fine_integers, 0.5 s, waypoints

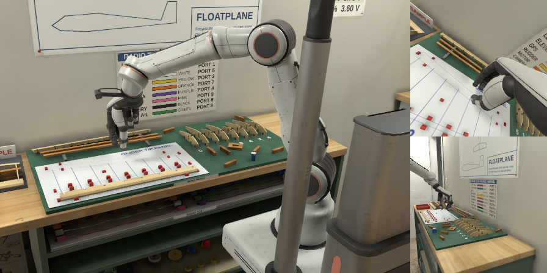R 596 344 84, -6 0 -100, 100 0 -6, 25, tips 21 43 177, 34 89 179, 9 90 178, -14 58 93, -31 57 82. Camera -654 720 669, 80 -45 -40, -47 -88 4
59648,34385,8400,-21880,-21923,727,2494,2133,4349,17676,3406,8928,17861,881,9017,17841,-1415,5793,9284,-3057,5708,8235

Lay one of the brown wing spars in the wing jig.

70959,33146,6301,-22340,-22203,-60,2494,2116,4362,17675,3408,8920,17862,878,9038,17835,-1401,5698,9392,-3021,5563,8452
